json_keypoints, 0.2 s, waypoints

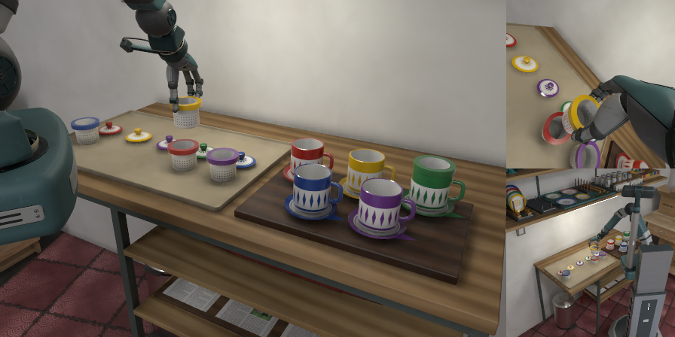R 423 387 177, 0 0 -100, 71 70 0, 70, tips 15 4 124, 21 89 125, 4 89 125. Base. Camera 162 -597 484, 37 82 -44, 91 -41 0
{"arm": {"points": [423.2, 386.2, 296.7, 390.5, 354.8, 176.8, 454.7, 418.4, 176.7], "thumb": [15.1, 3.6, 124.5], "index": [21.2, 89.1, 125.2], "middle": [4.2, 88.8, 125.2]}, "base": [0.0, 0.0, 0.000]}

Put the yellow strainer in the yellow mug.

{"arm": {"points": [493.7, 308.5, 312.3, 461.7, 287.5, 192.4, 525.0, 329.5, 192.2], "thumb": [16.0, 21.3, 124.3], "index": [20.3, 77.3, 125.2], "middle": [4.7, 82.5, 124.8]}, "base": [0.0, 0.0, 0.001]}
